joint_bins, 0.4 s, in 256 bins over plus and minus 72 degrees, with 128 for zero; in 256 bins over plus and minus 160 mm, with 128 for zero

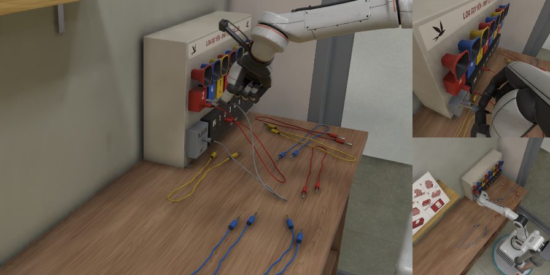R joints -6 9 97 -56 63 99, 709 -31 225, 44 17 -88, 15 -98 -11, 0, tips 24 52 154, 27 79 156, 9 64 89, -15 61 79, -31 59 72. Torso joints 425. Base. Camera 173 1243 684, 39 -84 -37, -90 -43 4

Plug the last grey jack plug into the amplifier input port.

146 127 130 139 117 119 0 128 128 128 128 128 128 128 128 128 128 128 128 128 128 128 128 128 128 128
